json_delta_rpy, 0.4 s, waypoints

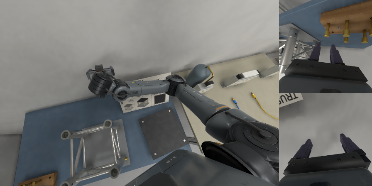R 580 2 1158, 77 -7 -63, 22 96 16, 94. L 190 676 865, 55 -55 -63, 70 71 0, 34. Base. Camera 209 -27 1613, 32 -18 -93, -49 -87 0

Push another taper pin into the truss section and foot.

{"right": {"position": {"x": 0.1, "y": -0.2, "z": 0.1}}, "left": {"position": {"x": 4.0, "y": -4.4, "z": -31.9}, "rotation": {"roll": -0.6, "pitch": -0.6, "yaw": -0.3}}, "base": {"forward": 0.0, "left": -0.3, "turn_left": 0.0}}
